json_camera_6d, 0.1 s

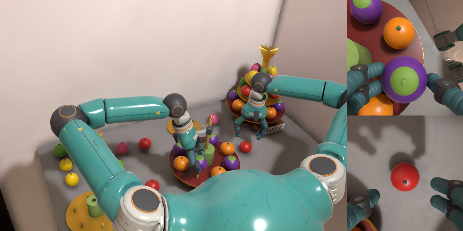R 287 71 1367, -6 79 61, 100 6 2, 59, tips 0 -39 146, 12 37 147, -12 38 146. L 81 151 1164, 34 77 54, -10 60 -79, 45, tips 0 32 145, 12 -31 146, -12 -31 146. Base. Camera 967, 6 -79 -61
{"right": {"position": [0.287, 0.071, 1.367], "rotation": [0.020, -0.612, 0.791, 0.998, 0.057, 0.019], "gripper": 0.059, "thumb": [0.000, -0.039, 0.146], "index": [0.012, 0.037, 0.147], "middle": [-0.012, 0.038, 0.146]}, "left": {"position": [0.081, 0.151, 1.164], "rotation": [0.936, -0.209, -0.282, -0.104, 0.603, -0.791], "gripper": 0.045, "thumb": [0.000, 0.032, 0.145], "index": [0.012, -0.031, 0.146], "middle": [-0.012, -0.031, 0.146]}, "base": [0.000, 0.000, 0.000]}

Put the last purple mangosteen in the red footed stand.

{"right": {"position": [0.287, 0.071, 1.367], "rotation": [0.020, -0.612, 0.791, 0.998, 0.056, 0.018], "gripper": 0.059, "thumb": [0.000, -0.038, 0.146], "index": [0.012, 0.038, 0.147], "middle": [-0.012, 0.038, 0.146]}, "left": {"position": [0.080, 0.172, 1.179], "rotation": [0.936, -0.209, -0.282, -0.104, 0.602, -0.792], "gripper": 0.030, "thumb": [0.000, 0.020, 0.142], "index": [0.012, -0.022, 0.144], "middle": [-0.012, -0.022, 0.144]}, "base": [0.000, 0.000, 0.000]}
